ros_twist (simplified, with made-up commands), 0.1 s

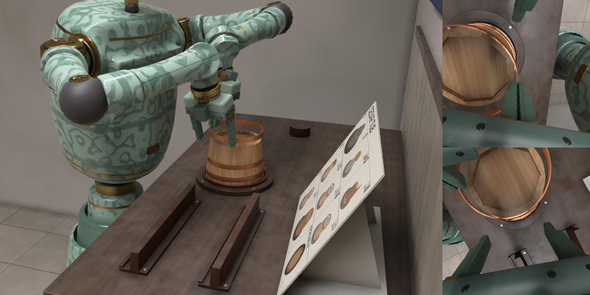R 424 -86 149, 1 31 -95, 100 0 1, 85. L 358 14 150, -11 1 -99, -99 -1 11, 2. Base. Camera 1056 -1100 586, -48 80 -36, 85 52 2

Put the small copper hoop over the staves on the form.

right_twist: {linear: {x: 0.000, y: 0.000, z: 0.000}, angular: {x: 0.00, y: 0.00, z: 0.00}}
right_gripper: {position: 0.085}
left_twist: {linear: {x: 0.012, y: -0.009, z: -0.017}, angular: {x: 0.02, y: 0.15, z: -0.09}}
left_gripper: {position: 0.000}
cmd_vel: {linear: {x: 0.000, y: 0.000}, angular: {z: 0.00}}
